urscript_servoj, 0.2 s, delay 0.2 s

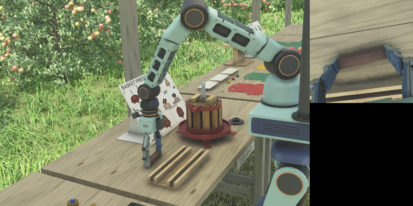R joints -36 53 -19 102 33 30 -11, 487 174 820, 0 1 -100, 10 -100 -1, 103. Torso joints 425. Base. Camera -276 1368 1509, 50 -81 -31, -86 -51 -6
servoj([-0.6230, 0.9285, -0.3355, 1.7886, 0.5702, 0.5190, -0.1895])
rq_move(65)
set_torso([0.425])
set_base([0.000, 0.000, 0.0000])

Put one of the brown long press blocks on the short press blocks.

servoj([-0.6498, 0.8637, -0.3777, 1.8147, 0.5586, 0.5662, -0.1774])
rq_move(83)
